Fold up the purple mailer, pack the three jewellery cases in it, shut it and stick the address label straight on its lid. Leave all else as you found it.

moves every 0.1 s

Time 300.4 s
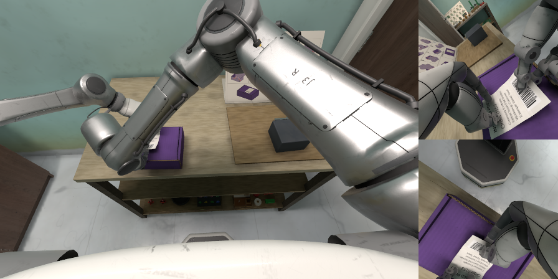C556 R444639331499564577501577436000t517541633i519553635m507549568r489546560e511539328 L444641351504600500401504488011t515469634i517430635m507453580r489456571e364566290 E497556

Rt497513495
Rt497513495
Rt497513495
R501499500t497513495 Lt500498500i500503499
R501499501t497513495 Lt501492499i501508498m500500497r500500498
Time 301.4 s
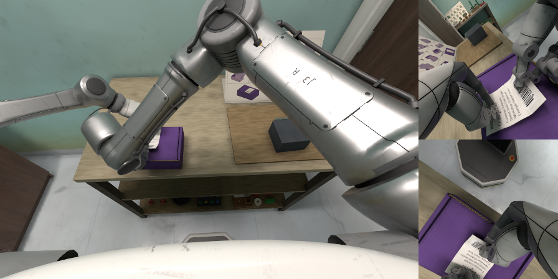C556 R445639331499564577501577436000t517541634i519553635m507549568r489546560e512539327 L444641351505600500401505488000t518458631i518441632m507453576r489456567e364567289 E497556

Rt500500499i500499500 Lt497516505i498488503m500501504
Rt500499500i500501500 Lt497517504i498489502m500500502
Lt497518503i498492501m500500502
Rt500499500i500501500 Lt496520504i498494501
Rt500498500i500502500 Lt496521503
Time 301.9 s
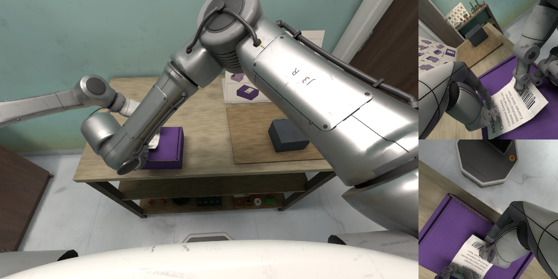C556 R444639331499564577501577436000t517540634i519555635m507549568r489546560e511539328 L444641351505600500401505488005t517462633i516428636m507453580r489456572e364567289 E497556

Rt499495500i499507500m500500501r500499501 Lt496521503
Rt499494500i498513499m500499506r500498505 Lt496522503i500502500
Ri497514499m500498507r500499507 Lt496522503i500503499
Rt500498500i498512499m500499508r500500507 Lt496522503i501503499
Rt500500501i498509500m500499505r500499506 Lt497519502
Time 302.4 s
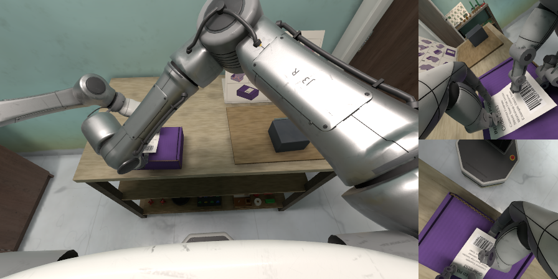C556 R444639331499564577501577436008t516534634i517568634m507547575r489545566e511539327 L444640351505600500401505488012t515470634i516429635m507453580r489456572e364567289 E497556

Rm500499504r500498504 Li500501500
R501498491i498504501m500500502r500499503e501507501
R501498483i499503502m500500502e503512502
R501498478r500500501e503517502
R501496475499500500500i499501501m500500502e503520502 Lt498511501
